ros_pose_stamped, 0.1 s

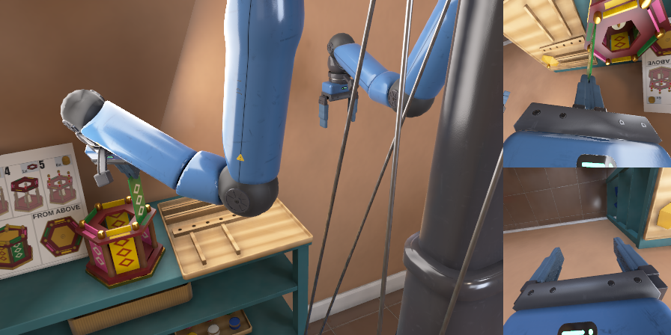R 554 -264 1018, 0 0 -100, 0 100 0, 94. L 430 382 1062, 48 -31 -82, 54 84 0, 2. Base. Camera -410 458 1450, 82 -36 -44, -42 -91 -5
right_pose: {position: {x: 0.5536, y: -0.2638, z: 1.0183}, orientation: {x: 0.000, y: -1.000, z: 0.000, w: 0.000}}
right_gripper: {position: 0.0940}
left_pose: {position: {x: 0.4301, y: 0.3817, z: 1.0618}, orientation: {x: 0.268, y: 0.915, z: -0.085, w: 0.288}}
left_gripper: {position: 0.0016}
base: {forward: 0.0000, left: 0.0000, turn_left: 0.000}

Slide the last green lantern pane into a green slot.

right_pose: {position: {x: 0.5537, y: -0.2638, z: 1.0183}, orientation: {x: 0.000, y: -1.000, z: 0.000, w: 0.000}}
left_pose: {position: {x: 0.4303, y: 0.3817, z: 1.0554}, orientation: {x: 0.268, y: 0.915, z: -0.086, w: 0.288}}
left_gripper: {position: 0.0000}
base: {forward: 0.0001, left: 0.0001, turn_left: 0.000}
